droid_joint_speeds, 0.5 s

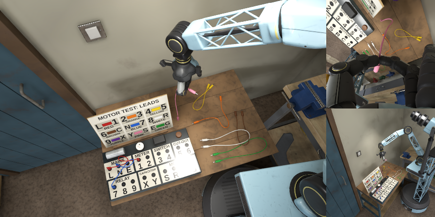R joints -11 30 34 99 -17 64 81, 562 363 382, -12 -8 -99, 86 -51 -6, 0, tips 0 -15 158, 30 107 171, 0 5 161, -30 94 177. Torso joints 522. Camera 108 483 1172, 42 0 -91, -14 -99 -6

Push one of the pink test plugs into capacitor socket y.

[0.15, -0.08, 0.18, -0.07, -0.03, 0.13, -0.48, 1.00, 0.000, 0.000, 0.000, 0.000, 0.000, 0.000, 0.000, 0.000, 0.000, 0.000, 0.000, 0.000, -0.001]
